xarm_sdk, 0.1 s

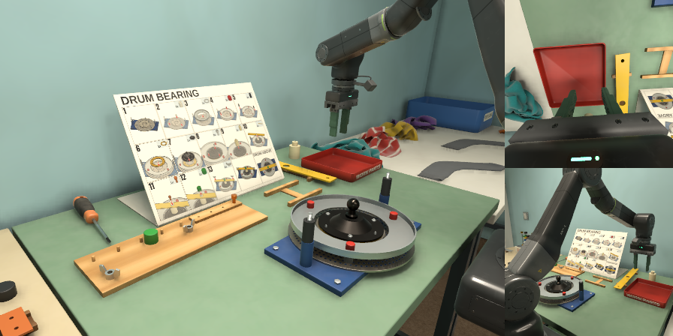R 618 -184 982, 0 0 -100, 0 100 0, 47. Base. Camera 76 754 1239, 65 -68 -34, -72 -70 2
arm.set_servo_cartesian([618.3, -183.6, 981.8, -179.9, 0.0, -179.8])
arm.set_gripper_position(367)
base.move(0.0, 0.0, 0.0)

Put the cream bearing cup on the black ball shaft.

arm.set_servo_cartesian([622.3, -183.9, 984.9, -179.9, 0.0, -179.8])
base.move(0.0, -0.1, 0.0)
